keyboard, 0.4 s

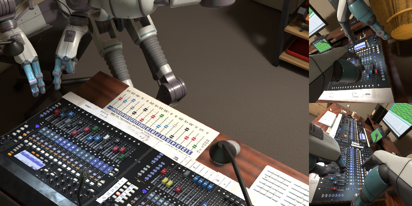R -424 1103 1252, 0 100 0, 50 0 -87, 119, tips 21 -14 152, 30 130 154, 6 130 155. L -312 1154 1331, 0 100 -1, 25 1 97, 0, tips 44 -96 117, 40 -136 150, 7 -50 80. Camera 1378, -2 70 71, 100 2 0

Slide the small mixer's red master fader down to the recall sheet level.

L> d24 r24 w9 q3
